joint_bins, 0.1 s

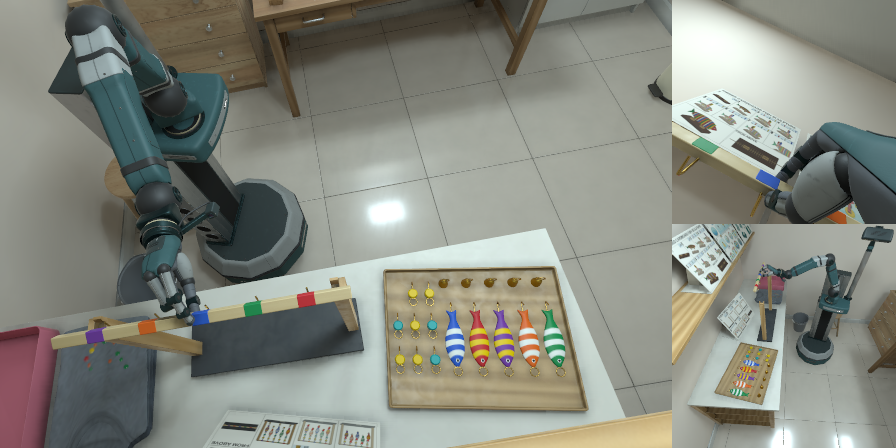R joints 60 18 96 -37 10, 431 -612 1356, 54 -74 -39, 8 -42 91, 1, tips 15 36 123, 16 60 125, 7 44 63. Torso joints 648. Base. Camera 719 -676 1908, -14 38 -91, 99 13 -10

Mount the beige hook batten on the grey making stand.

128 128 128 128 128 0 128 128 128 128 128 128 128 128 128 128 119 128 128
